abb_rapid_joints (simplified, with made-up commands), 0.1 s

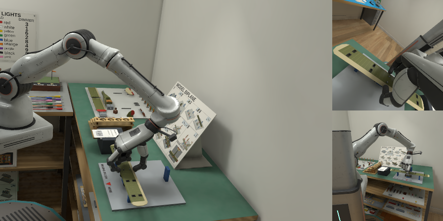R joints 63 46 74 -56 113 112, 227 -533 59, 1 4 -100, -88 48 1, 29, tips 23 33 155, 24 101 157, 9 64 89, -14 61 80, -31 59 72. Torso joints 485. Base. Camera -599 -1291 793, 74 56 -38, 64 -75 16
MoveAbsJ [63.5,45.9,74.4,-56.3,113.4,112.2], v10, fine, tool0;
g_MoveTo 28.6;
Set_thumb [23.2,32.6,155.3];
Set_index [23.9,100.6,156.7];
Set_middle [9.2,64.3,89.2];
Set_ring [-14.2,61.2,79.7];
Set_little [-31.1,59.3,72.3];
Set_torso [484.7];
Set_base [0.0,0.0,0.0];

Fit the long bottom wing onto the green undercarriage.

MoveAbsJ [63.5,46.0,74.8,-55.9,112.6,112.7], v40, fine, tool0;
g_MoveTo 13.8;
Set_thumb [23.5,37.8,153.5];
Set_index [24.0,96.3,155.5];
Set_middle [9.3,63.9,89.5];
Set_ring [-14.6,60.8,79.7];
Set_little [-30.3,58.8,72.7];
